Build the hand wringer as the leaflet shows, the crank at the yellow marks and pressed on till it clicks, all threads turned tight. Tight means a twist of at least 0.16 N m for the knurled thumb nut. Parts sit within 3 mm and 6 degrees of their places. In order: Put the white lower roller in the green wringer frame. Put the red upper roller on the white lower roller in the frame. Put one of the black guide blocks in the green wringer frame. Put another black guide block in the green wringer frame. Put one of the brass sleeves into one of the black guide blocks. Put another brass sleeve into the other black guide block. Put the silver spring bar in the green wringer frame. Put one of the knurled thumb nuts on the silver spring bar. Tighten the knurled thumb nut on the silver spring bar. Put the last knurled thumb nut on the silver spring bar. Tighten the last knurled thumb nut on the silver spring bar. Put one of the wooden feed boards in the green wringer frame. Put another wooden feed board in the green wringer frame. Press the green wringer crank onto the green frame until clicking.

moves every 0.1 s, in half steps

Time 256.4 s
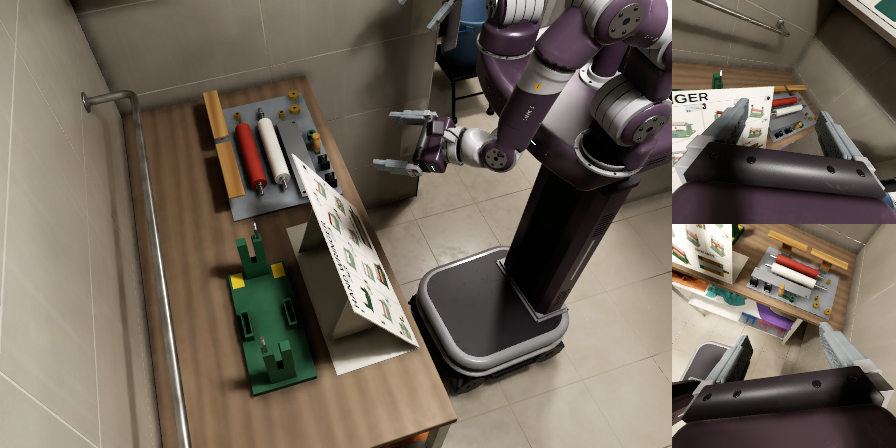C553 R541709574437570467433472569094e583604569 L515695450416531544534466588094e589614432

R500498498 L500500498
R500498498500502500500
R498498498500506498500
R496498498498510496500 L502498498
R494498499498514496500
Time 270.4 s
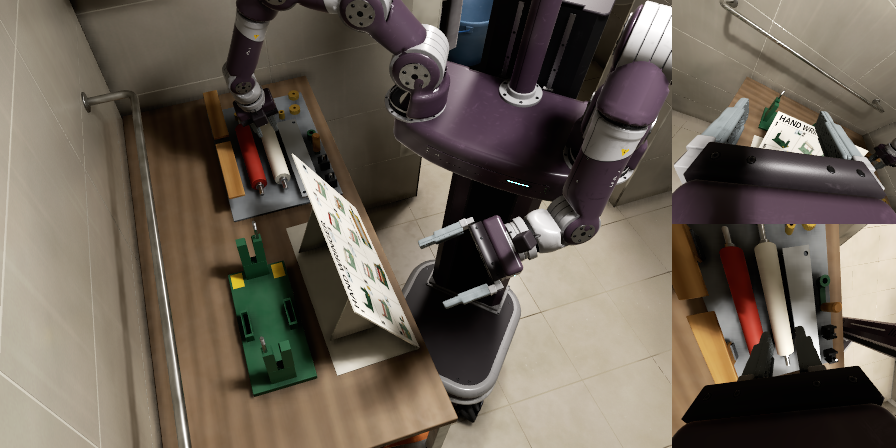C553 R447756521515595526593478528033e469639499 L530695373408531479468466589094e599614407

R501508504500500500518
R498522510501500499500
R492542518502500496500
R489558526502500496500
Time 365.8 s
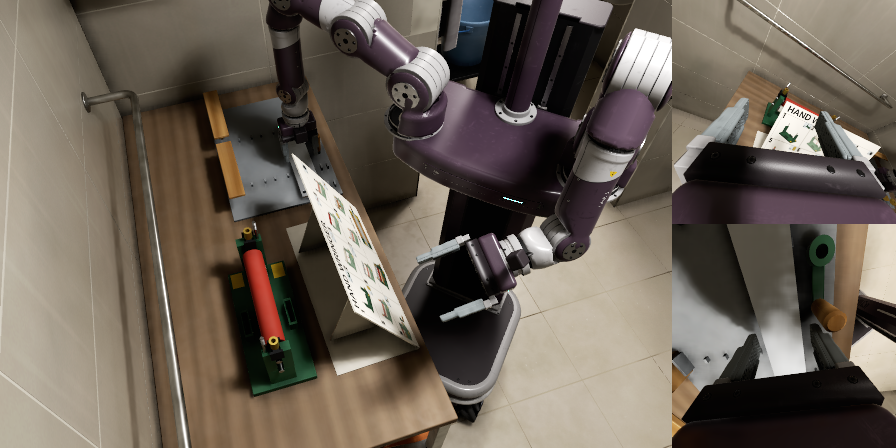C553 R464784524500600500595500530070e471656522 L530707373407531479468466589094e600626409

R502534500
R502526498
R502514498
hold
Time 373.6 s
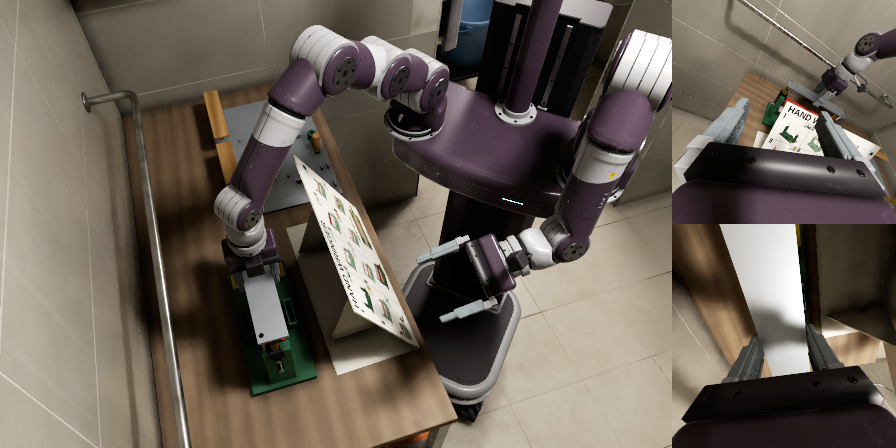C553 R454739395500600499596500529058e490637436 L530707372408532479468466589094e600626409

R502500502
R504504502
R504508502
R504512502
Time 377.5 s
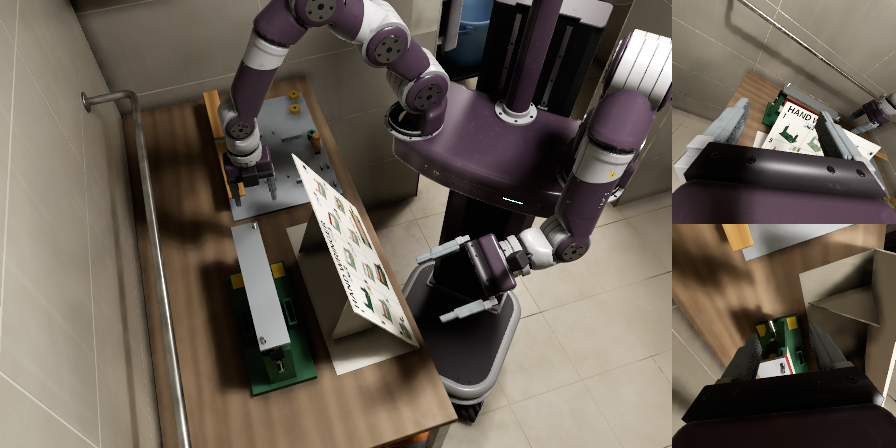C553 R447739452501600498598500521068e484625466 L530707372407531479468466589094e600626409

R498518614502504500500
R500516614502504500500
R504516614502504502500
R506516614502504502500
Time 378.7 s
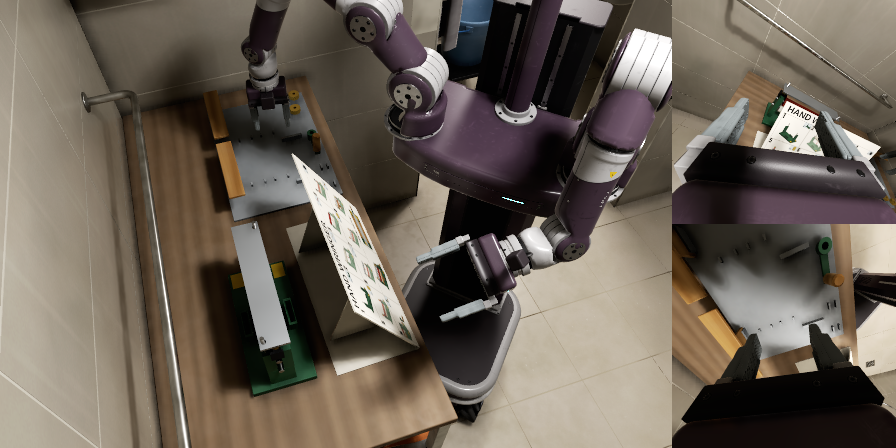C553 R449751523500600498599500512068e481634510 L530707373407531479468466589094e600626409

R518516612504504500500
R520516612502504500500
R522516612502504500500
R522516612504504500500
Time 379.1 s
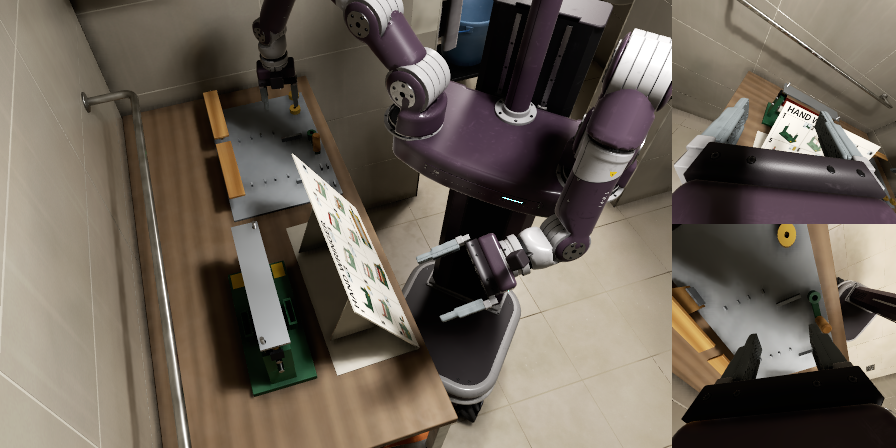C553 R452755547500600498600500509068e484640524 L530707373407531479468466589094e600626409

R524518610504504500500
R522522602502504500500
R520528592502504500500
R516540572
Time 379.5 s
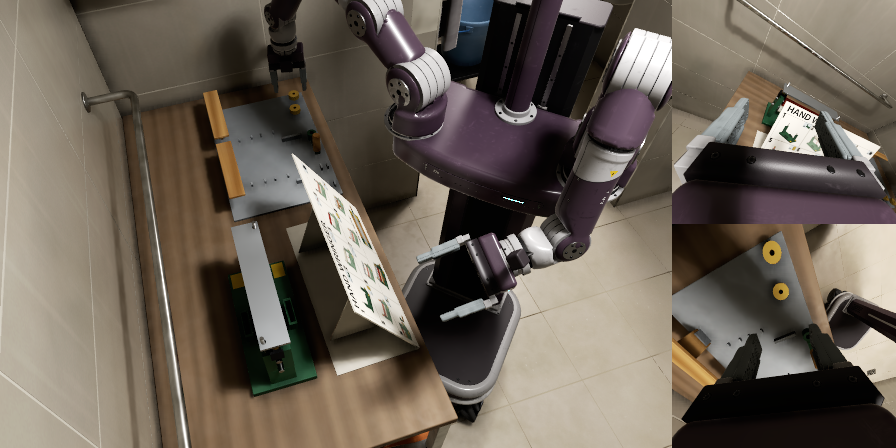C553 R457760568500600499600500506068e487650536 L530707373407531479468466589094e600626409

R512552554502502502500
R508560534
R504564520
R502558508
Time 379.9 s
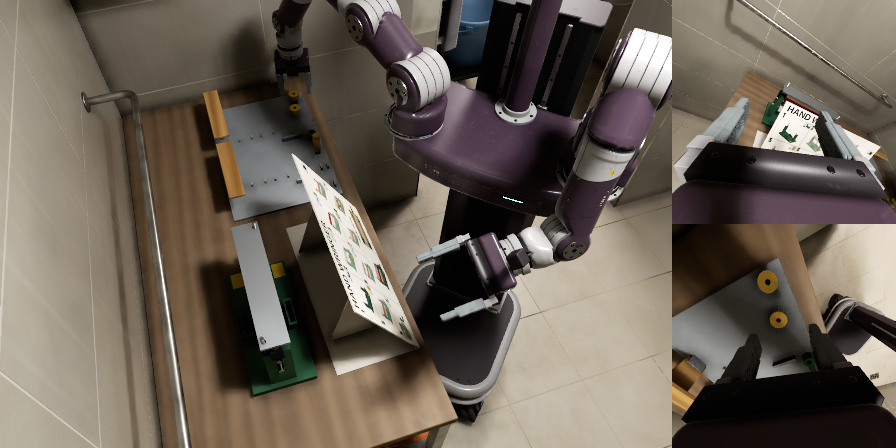C553 R458772577500600499600500505068e488662543 L530706373407531479468466589094e600626409

R500544502
R500524500
R500508498502500500500
hold
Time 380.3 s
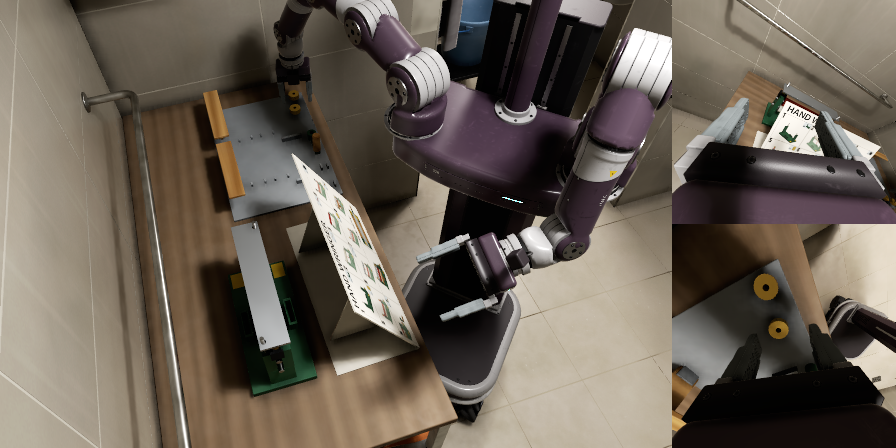C553 R458778577500600500600500505068e487667544 L530706373407531479468466589094e600626409

hold
hold
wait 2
R500498496
hold
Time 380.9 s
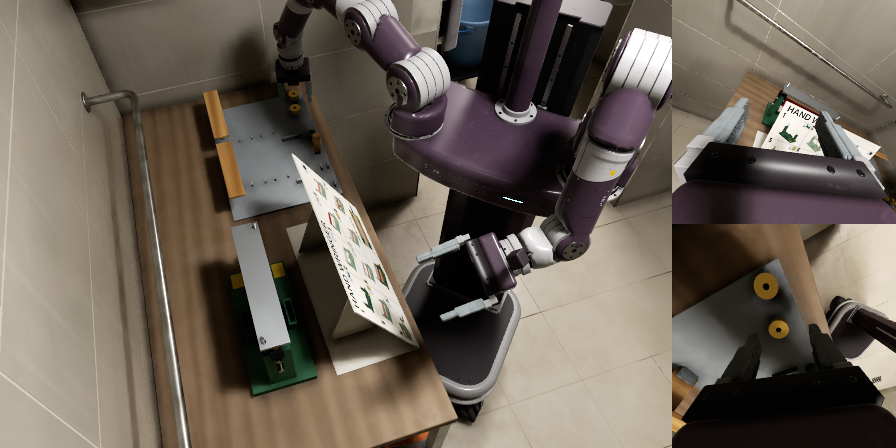C553 R458779577500600500600500505068e487667544 L530707373407531479468466589094e600626409

hold
hold
R498508500500500500477
R496518500
R496530500
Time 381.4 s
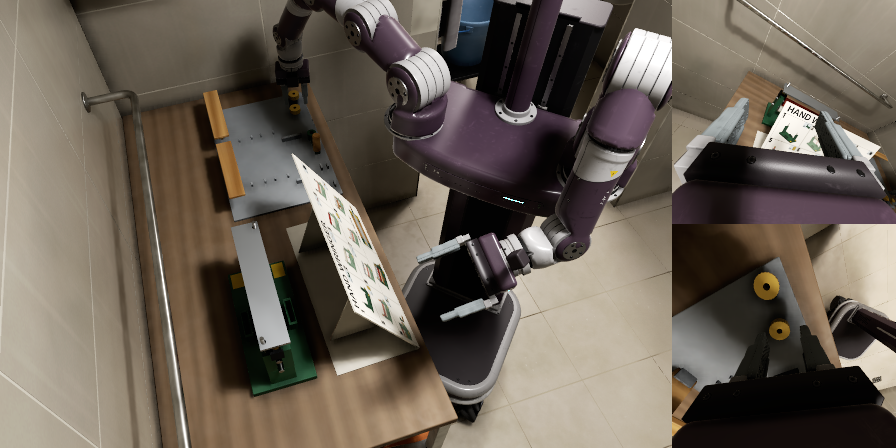C553 R458781577500600500600500505045e486669544 L530707373407531479468466589094e600626409

R498536500
R500536500
R502528498
R502514498
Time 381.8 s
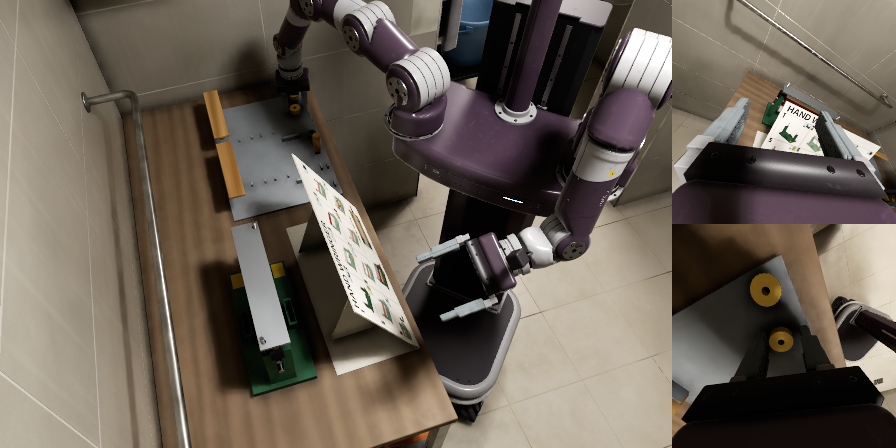C553 R457788577500600499600500505045e485676545 L530706373407531479468466589094e600626409

hold
hold
hold
R500498498500500500480
hold
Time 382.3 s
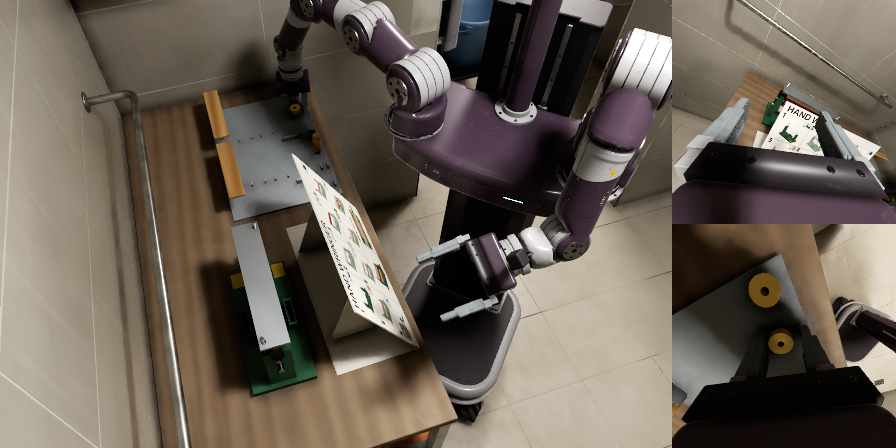C553 R457789577500600500600500505045e485677545 L530707373407531479468466589094e600626409

hold
hold
R502494498
R502486496
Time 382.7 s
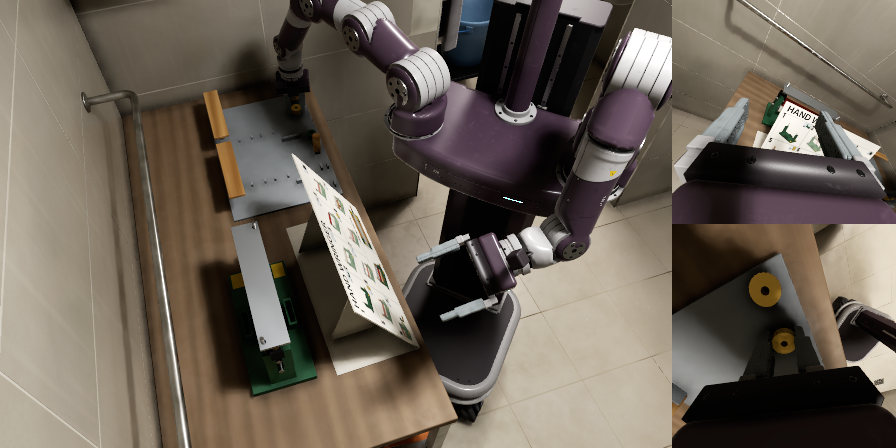C553 R457789577500600500600500505030e485677545 L530707373407531479468466589094e600626409

R498480488
R492480470
R486476448
R480470426
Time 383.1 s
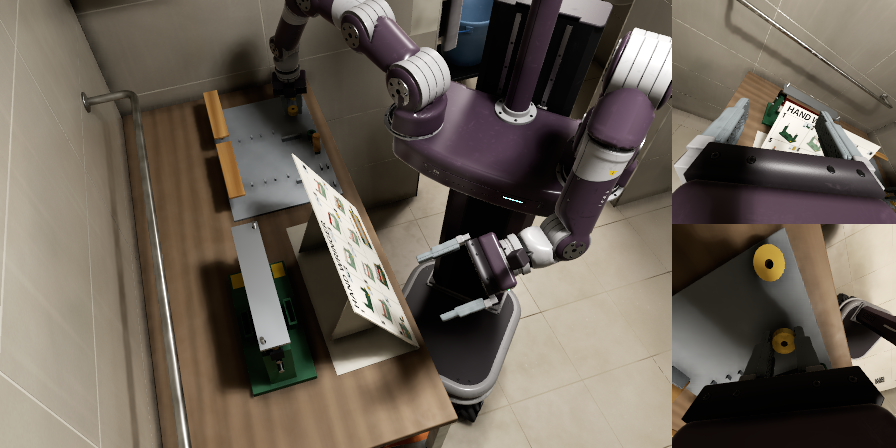C553 R455784570500600500600500505030e483671542 L530706373407531479468466589094e600626409

R476466408
R474462400
R474460396
R478460394
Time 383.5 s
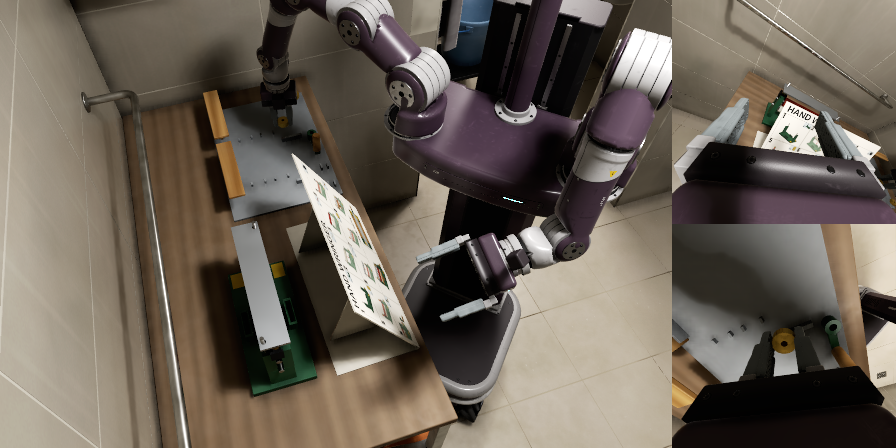C553 R450776548500600501600500505030e477659530 L530707373408531479468466589094e600626409

R480460394
R482460396
R482460396
R484460394
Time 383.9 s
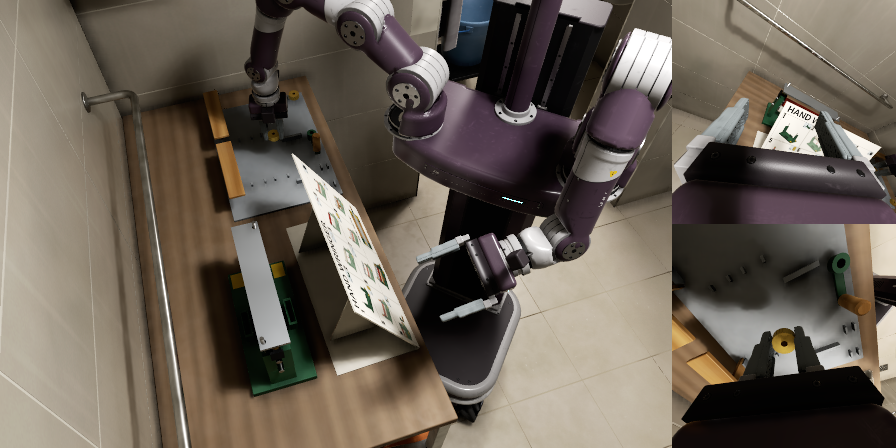C553 R446768527500600500600500505030e473649516 L530707373408531479468466589094e600626409

R486460394500502500500
R488458394
R490458396
R494458396
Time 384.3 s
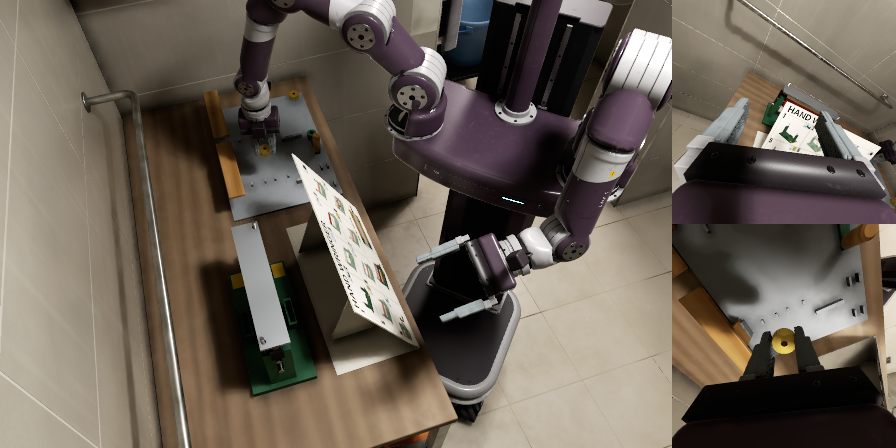C553 R444760505500600501600500504030e472641500 L530707372408531479468466589094e600626409

R496460396
R496458394
R498458394498500500500
R500456396
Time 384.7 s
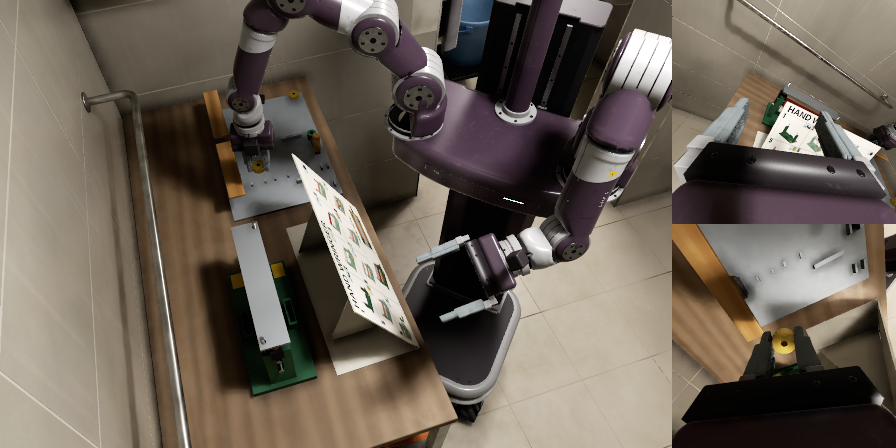C553 R443752482500600501600500504030e475634485 L530707372408532479468466589094e600626409

R504456396
R504456396498500500500
R506458396
R508458398
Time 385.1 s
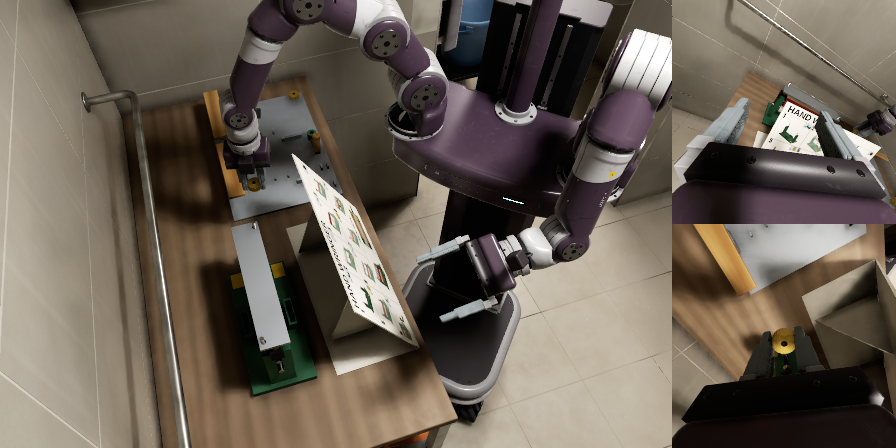C553 R444743460500600501600500504030e481629472 L530707372408532479468466589094e599626409

R510458402500500500500
R512460406
R512462414
R510468428
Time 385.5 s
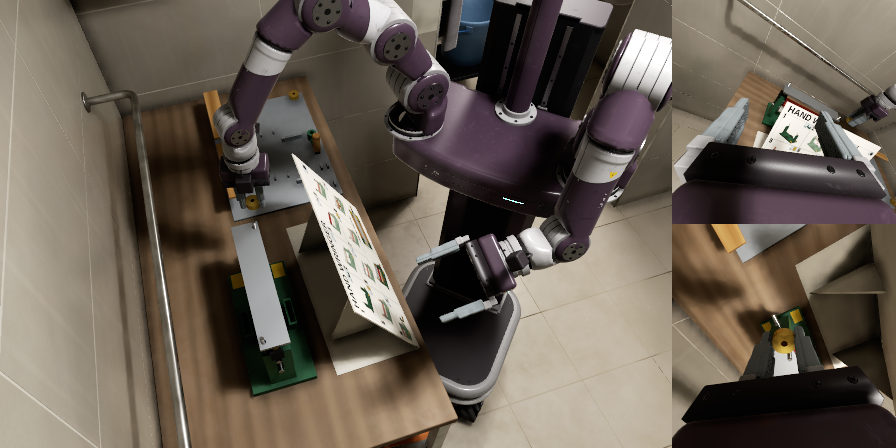C553 R447736442500600501600500505030e487626462 L530707372408532479468466589094e599626409

R508476446498502500500
R508484460
R506494472
R504504484
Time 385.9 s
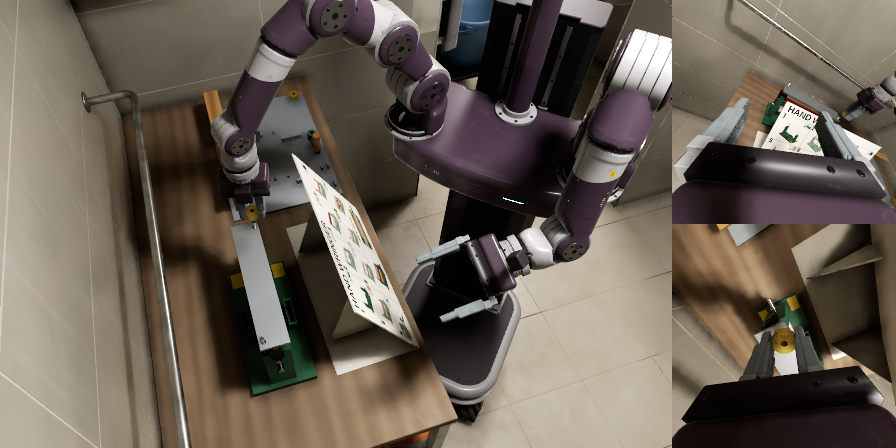C553 R448734434500600500600500504030e489626458 L530707372408531479468466589094e600626409

R502508494
hold
hold
hold
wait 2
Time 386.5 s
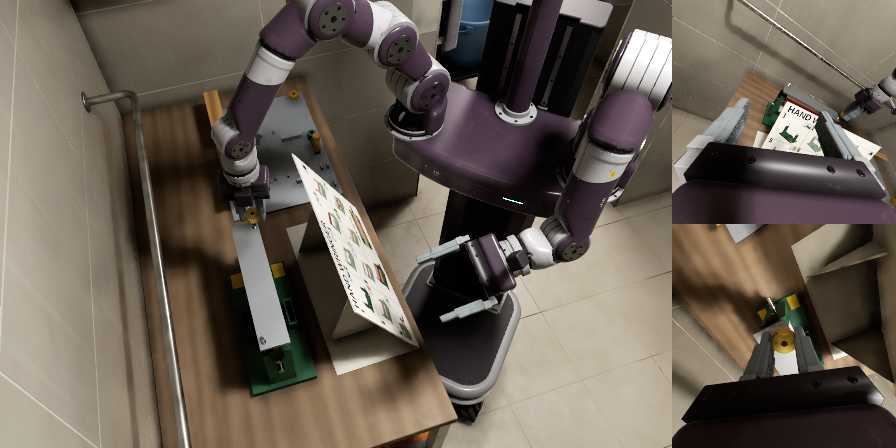C553 R448735433500600500600500504030e488626457 L530707372407531479468466589094e600626409

R504498502
hold
R504496502
R504496502
hold
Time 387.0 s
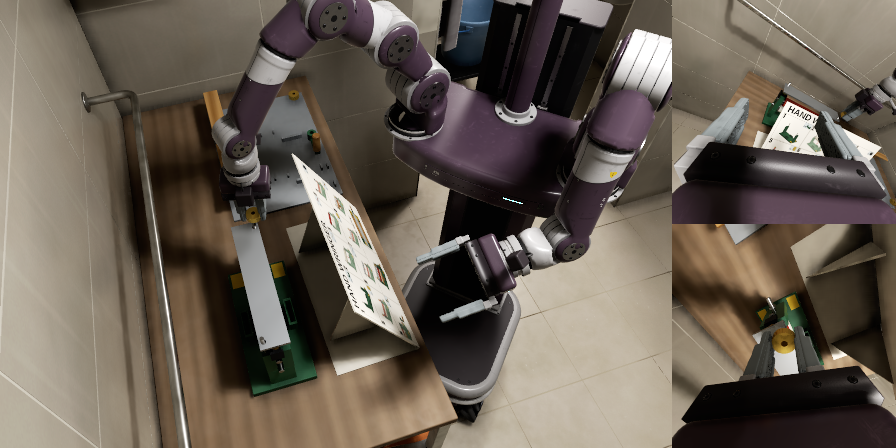C553 R448735433500600500600500504030e488626457 L530707372407531479468466589094e600626409

hold
R500498498498500502500
R498498496496500502500
R498502498
R500506500
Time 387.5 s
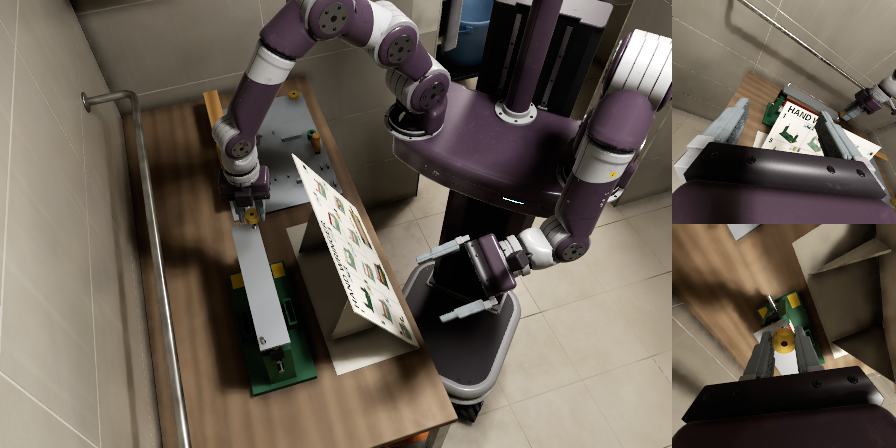C553 R447735433499600499600501504030e488626457 L530707372407531479468466589094e600626409

R502510500
R504512500
R504514502
R502514502
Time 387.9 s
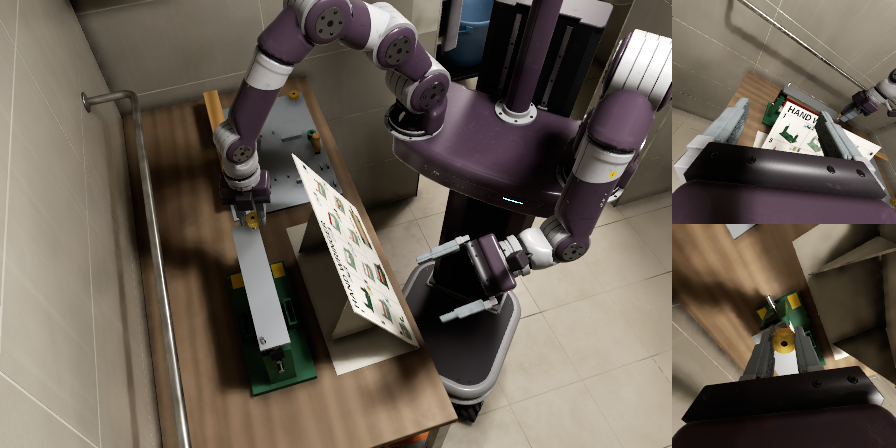C553 R447738433499600499600501504030e487628456 L530707372408532479468466589094e600626409

R502510502
hold
hold
R502500502500544500500
